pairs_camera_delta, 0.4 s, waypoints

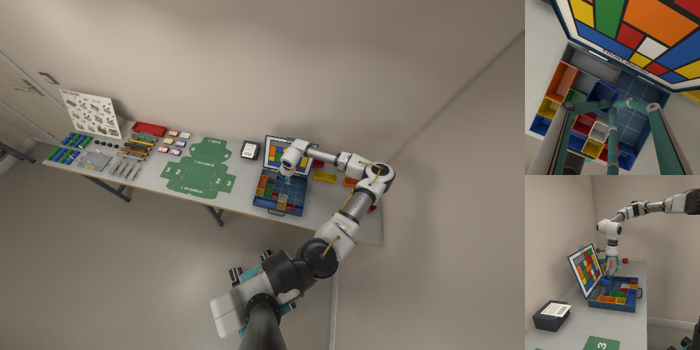R 137 26 1153, 2 36 93, 95 28 -13, 0, tips 0 -7 198, 5 3 198, -4 3 198. Base. Head -25 60. Camera 1982, 0 -49 -87

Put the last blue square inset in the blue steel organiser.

position x=-57 y=-2 z=+8 rotation rx=+2.3 ry=-1.8 rz=-3.5 grip=+13 thumb thumb_x=+0 thumb_y=+15 thumb_z=-6 index index_x=-17 index_y=-11 index_z=-8 middle middle_x=+17 middle_y=-13 middle_z=-9 | base forward=+0 left=+0 turn_left=+0.0
